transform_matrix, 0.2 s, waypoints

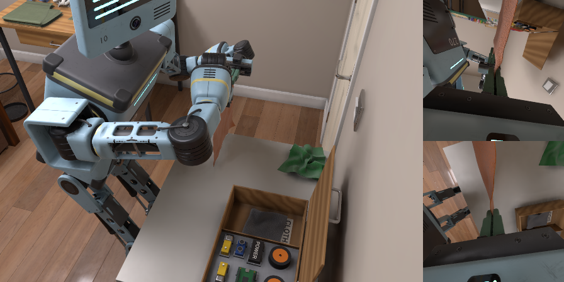R 353 78 257, 0 1 -100, 100 0 0, 2. L 354 293 264, 0 -100 -2, 100 0 1, 2. Base. Camera 642 -878 1096, -22 69 -69, 96 29 -2
right matrix: -0.005 1.000 0.000 0.353 1.000 0.005 0.009 0.078 0.009 0.000 -1.000 0.257; gripper: 0.002
left matrix: 0.012 1.000 0.003 0.354 0.016 0.003 -1.000 0.293 -1.000 0.012 -0.016 0.264; gripper: 0.002
base: 0.000 0.000 0.000

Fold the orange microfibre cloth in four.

right matrix: -0.005 1.000 -0.002 0.353 1.000 0.005 0.006 0.078 0.006 -0.002 -1.000 0.257; gripper: 0.000
left matrix: 0.009 1.000 0.003 0.353 0.012 0.003 -1.000 0.293 -1.000 0.009 -0.012 0.264; gripper: 0.000
